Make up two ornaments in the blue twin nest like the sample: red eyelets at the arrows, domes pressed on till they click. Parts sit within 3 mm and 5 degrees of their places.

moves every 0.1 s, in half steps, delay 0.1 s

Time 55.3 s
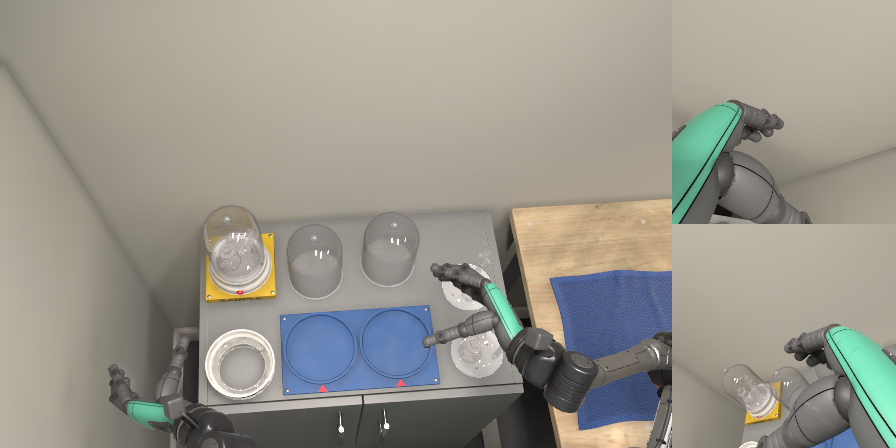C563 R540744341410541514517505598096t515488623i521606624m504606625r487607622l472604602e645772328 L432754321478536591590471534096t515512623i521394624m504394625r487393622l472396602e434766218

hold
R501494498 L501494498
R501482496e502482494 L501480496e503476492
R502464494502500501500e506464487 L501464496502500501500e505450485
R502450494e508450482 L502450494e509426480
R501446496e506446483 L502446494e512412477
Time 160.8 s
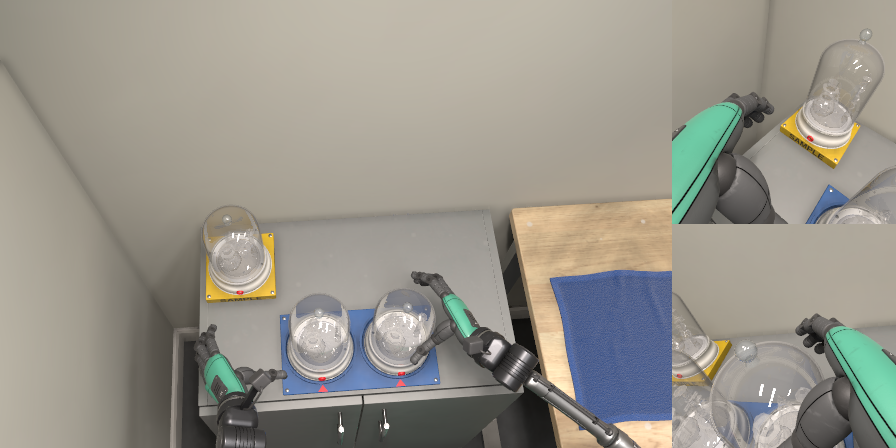C563 R539807356421561507504494600096t516469612i521625611m504624614r487625610l471619590e644799281 L463807339535571561586500450096t515531612i521376612m504376614r488375610l471380589e461793214

R502498501
R511488499l500501499
R524474497
R537464495e540476506
R545456496
R551448498499500497500
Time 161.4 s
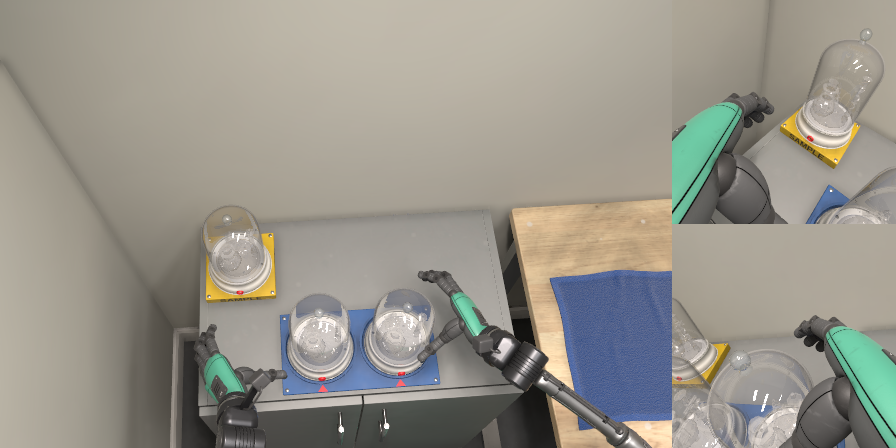C563 R544802355421561507504493600096t516469612i521624612m504624614r487625610l471620589e651795282 L463807339535571561586500450096t515531612i521376612m504376614r488375610l471380589e461793214

R556452501499502497500
R561486511496508494500
R564526523493512489500
R560548530492514487500
R552552527491514489500
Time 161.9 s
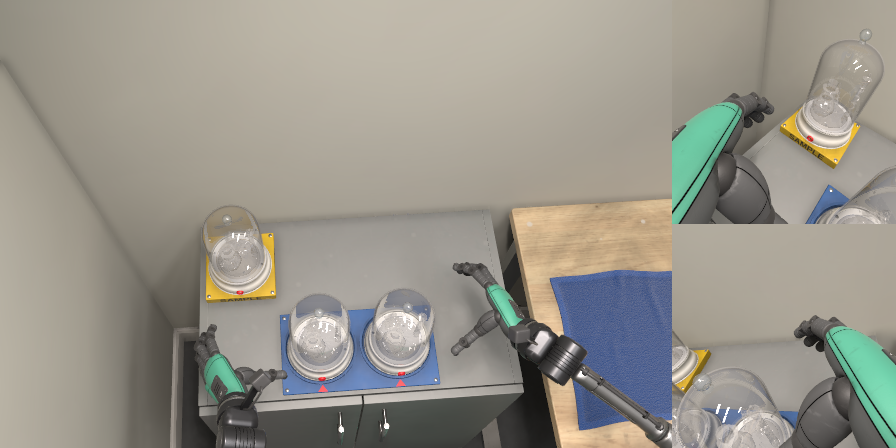C563 R560799358426566510510497599096t516469612i521624612m504624614r487625610l471620589e661788281 L463807339535571561586500450096t515531612i521376612m504376614r488375610l471380589e461793214

R536540520494510492500
R523528514496508494500
R512514508
hold
hold
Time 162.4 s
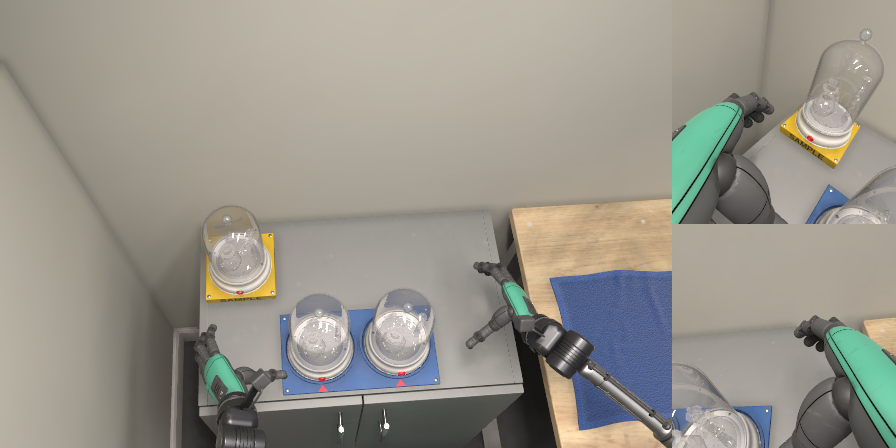C563 R567807363430571512517500598096t516469612i521624612m504624614r487625610l471620589e662788279 L463807339535571561586500450096t515531612i521376612m504376614r488375610l471380589e461793214

hold
hold
hold
hold
hold
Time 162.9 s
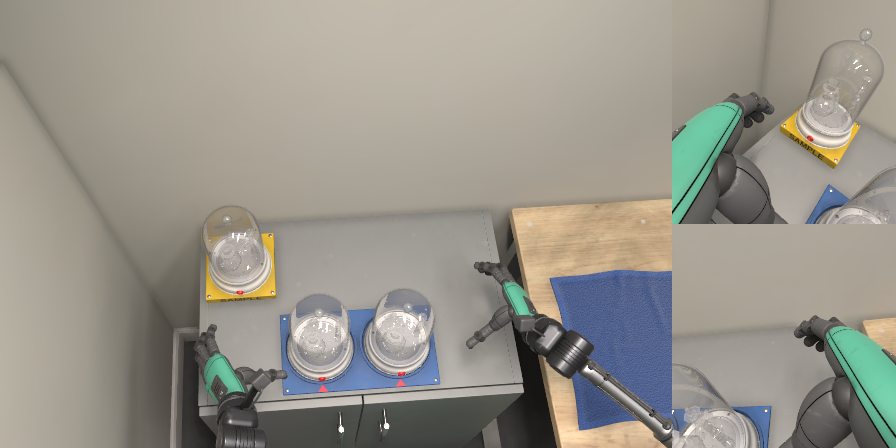C563 R567807363430571512517500598096t516469612i521624612m504624614r487625610l471620589e662788279 L463807339535571561586500450096t515531612i521376612m504376614r488375610l471380589e461793214

hold
hold
hold
hold
hold
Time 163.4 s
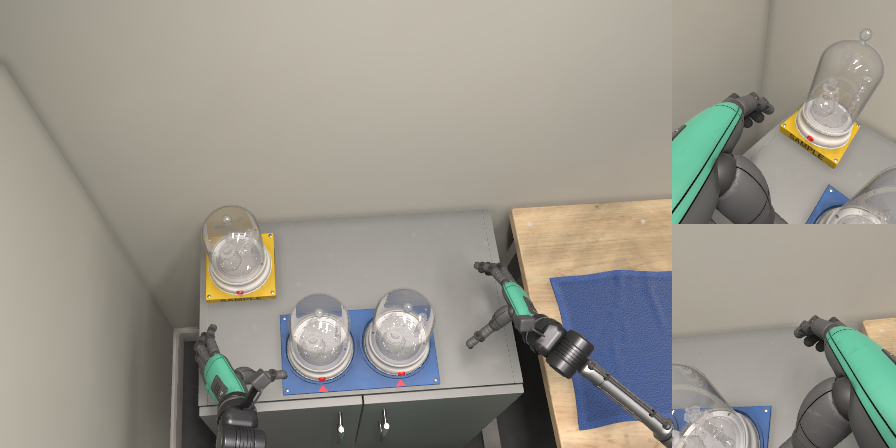C563 R567807363430571512517500598096t516469612i521624612m504624614r487625610l471620589e662788279 L463807339535571561586500450096t515531612i521376612m504376614r488375610l471380589e461793214

done
